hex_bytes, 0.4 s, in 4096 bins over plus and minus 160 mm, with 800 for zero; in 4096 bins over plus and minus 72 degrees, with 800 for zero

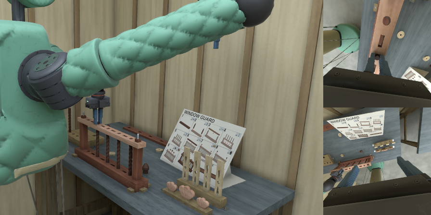R 173 43 1343, 0 100 0, 67 0 -74, 110. L -292 442 1555, 0 100 0, 74 0 67, 14. Base. Camera 666, 1 22 97, 100 -5 0

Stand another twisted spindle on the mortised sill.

8008008008008008000008047FC81C800800800B9F800800800
